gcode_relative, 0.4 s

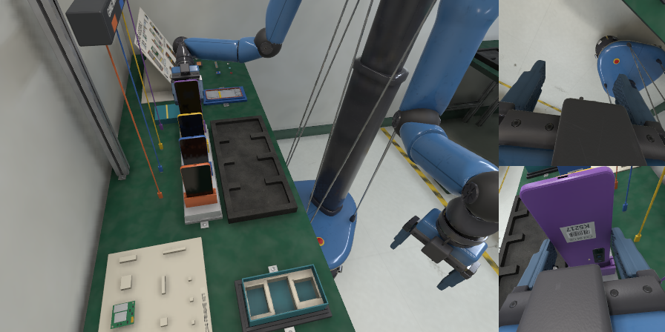R 449 -335 178, 39 83 -41, 90 -44 -2, 76. L 346 460 182, 0 0 -100, 0 -100 0, 94. Base. Camera 778 427 713, -42 -53 -73, -80 60 3

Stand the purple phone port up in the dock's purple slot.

T1 G91 G1 X2.3 Y-1.5 Z-2.1 A0.7 B-1.3 C0.7 S60.0
